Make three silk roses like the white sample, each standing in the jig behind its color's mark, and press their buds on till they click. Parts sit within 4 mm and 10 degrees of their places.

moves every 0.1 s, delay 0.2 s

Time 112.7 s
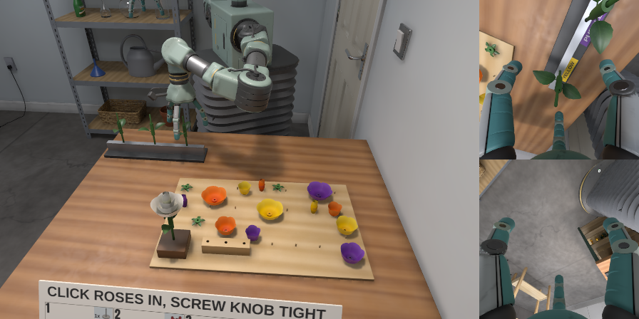C536 R390582666500600499534499406142t500418647i571541647m429541647e449517705 L454636492501600494424504564137t500579648i565462649m434462649e510589456

hold
hold
L501489500t500489500i493504500m506504500
L501479495t500487500i489506500m510506500
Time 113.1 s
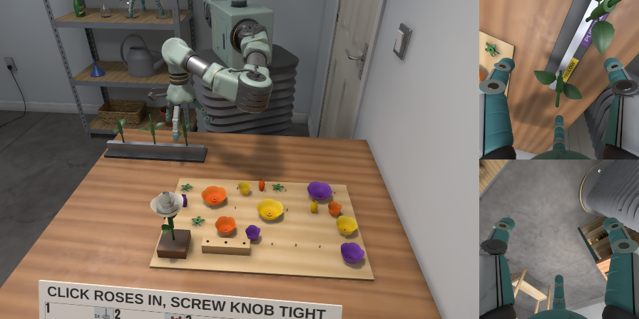C536 R390582666500600499534500406142t500418647i571541647m429541647e449517705 L454636492500600494424504564142t500583647i571459646m429459647e511589456

L503472480t500489500i490506500m510506500
L505473463501500500500t500492500i490505500m509505500
L507486446t500494500i490506500m510505500
L508500437502500500500t500495500i490506500m510505500
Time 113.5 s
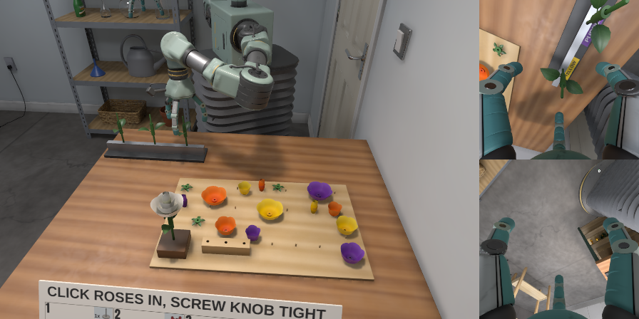C536 R390582666500600499534499406142t500418647i571541647m429541647e449517705 L454630489500600494424504564123t500570647i560465647m440465647e511587455

L508515433502500500500t500495500i490506500m509505500
L508525433502500500500t500493500i490506500m509506500
L508532436502500500500t500492500i490506500m510506500
L508537440501500501500t500492500i490506498m510506500
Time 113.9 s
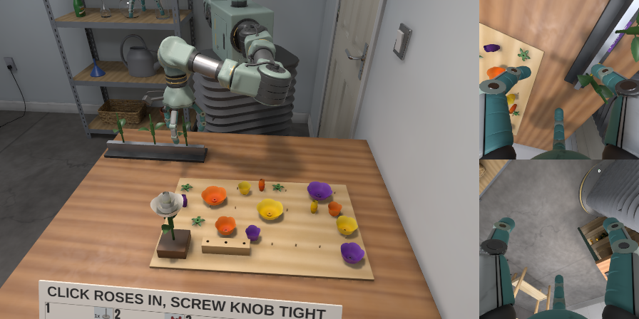C536 R390581666500600499534499406142t500418647i571541647m429541647e449517705 L457630470501600497424502564101t500563647i548472647m451471647e522584456

L507543447501500501500t500492500i490506494m510506496
L506546455t500492500i490506490m510506491
L504542469t500492500i489506488m511506487
L503534482t500489495i496502494m508505489
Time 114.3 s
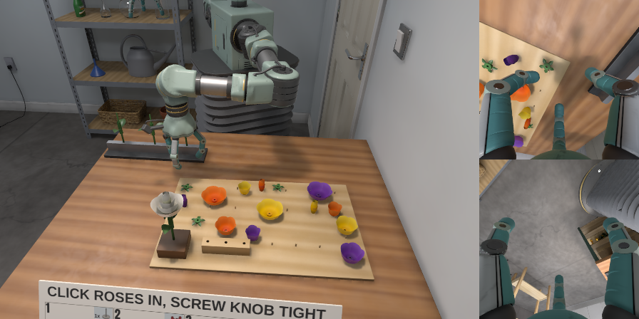C536 R390582666500600499534499406142t500418647i571541647m429541647e449517705 L459643450500600500424500565075t500553647i536480643m463479645e529586456

L502521493t500488491i496502495m504502494
Lt500488489m502501498
Lt500490492m502501499
Lt500495500i496502498m505503498
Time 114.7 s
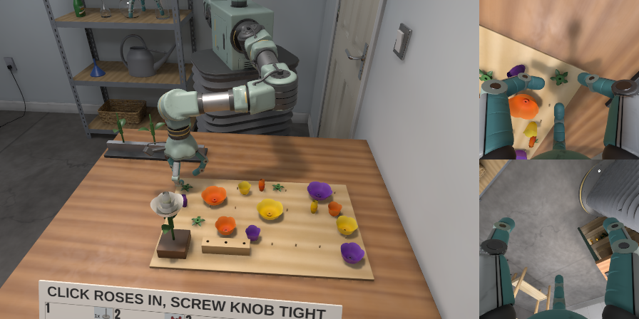C536 R390582666500600500534500406142t500418647i571541647m429541647e449517705 L460654444500600500424500565052t500539641i528484634m473484633e529588456

Lt500501500i500499500m500500499
Lt500499496i501500500m499499500
Lt500500498i499501500m500499500
L500498501501500500500t500497499i496503498m504502498
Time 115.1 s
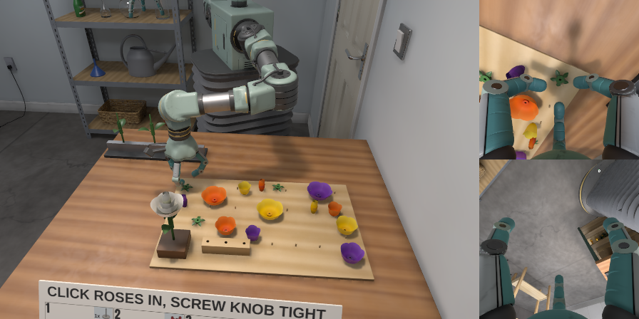C536 R390581666500600500534500406142t500418647i571541647m429541647e449517705 L460654444500600499424500565044t500533637i525485632m475486632e529588457

Lt500499499i501500501m499500501
Li502499501
hold
hold
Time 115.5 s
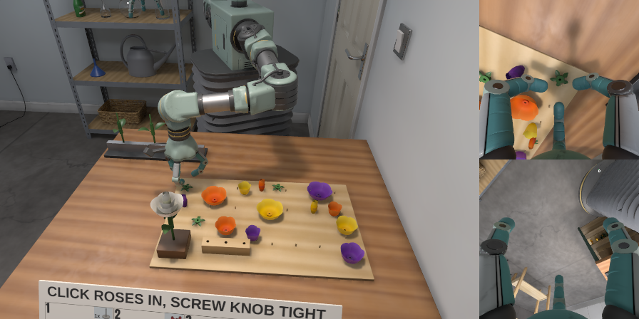C536 R390581666500600500534500406142t500418647i571541647m429541647e449517705 L460654444500600500424500565042t500531634i525486632m475486632e529588456

L501506502
L501514502
L501523502
L501527502
L501524501
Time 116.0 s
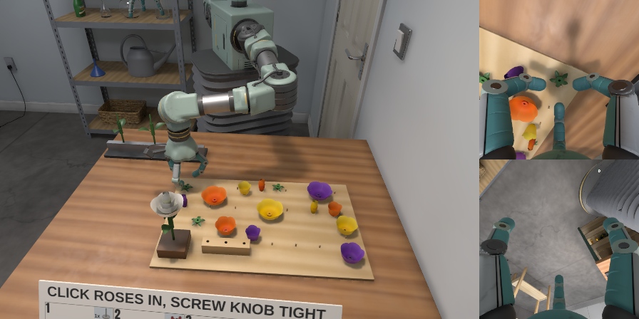C536 R390581666500600500534500406142t500418647i571541647m429541647e449517705 L460656444500600500424500565045t500531633i527485633m473485633e529589456

L501519501
L501511501
hold
hold
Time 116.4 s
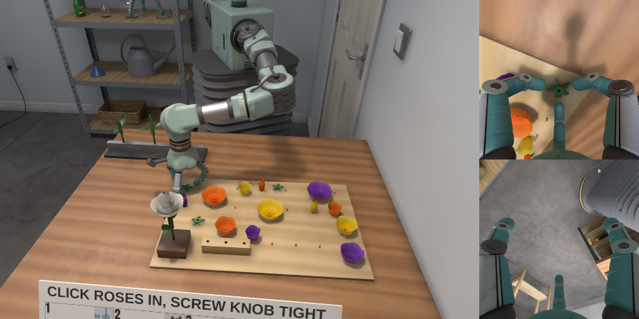C536 R390582666500600500534500406142t500418647i571541647m429541647e449517705 L460664444500600500424500565046t500531633i527485633m473485633e528591457

hold
hold
Lt500497500i496502500m504502500
hold
Lt500497500i496502500m504502500
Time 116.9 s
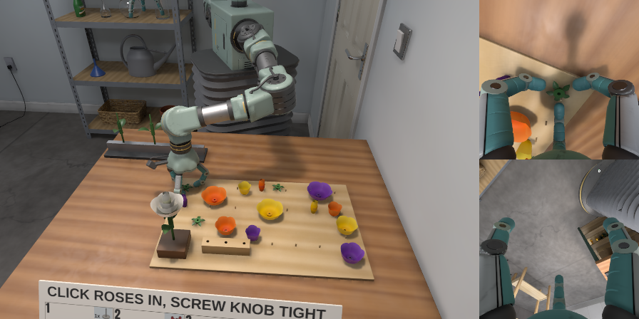C536 R390582666500600499534500406142t500418647i571541647m429541647e449517705 L460665444500600500424500565046t500531633i527485632m473485633e528591457

Lt500494500i496502500m504502500
Li496502500m504502500
Li496502500m504502500
Lt500497500i496502500m504502500
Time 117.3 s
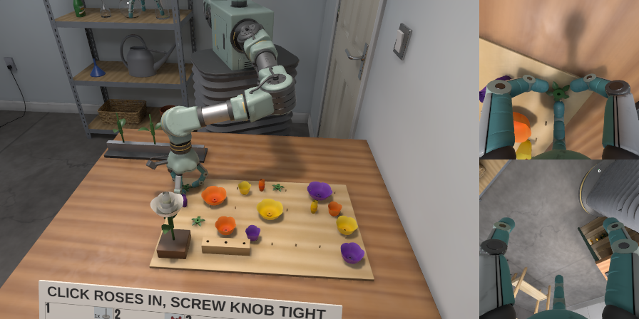C536 R390582666500600500534500406142t500418647i571541647m429541647e449517705 L460665444500600500424500565035t500526633i522487632m478487632e527591457

Lt500497500i496502500m504502500
Lt500497500i500500501m500500501
Lt500501500i499501500m501501500
Lt500500499i496502498m504502498
hold
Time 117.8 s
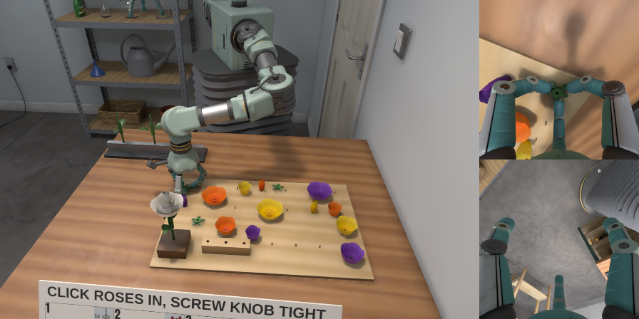C536 R390582666500600499534500406142t500418647i571541647m429541647e449517705 L460665444500600500424500565028t500522633i519489632m481489633e528591457

L500494500t500497499
L500484501
L496470504
L490457510t500499499i496502498
L482449519
L473447527
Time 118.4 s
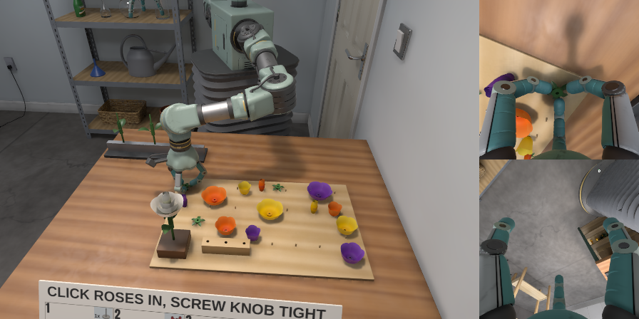C536 R390582666500600500534500406142t500418647i571541647m429541647e449517705 L459662444500600500424500565025t500521632i518489632m483490632e528590457

L466451535
L461456539
L458461542
L456464544
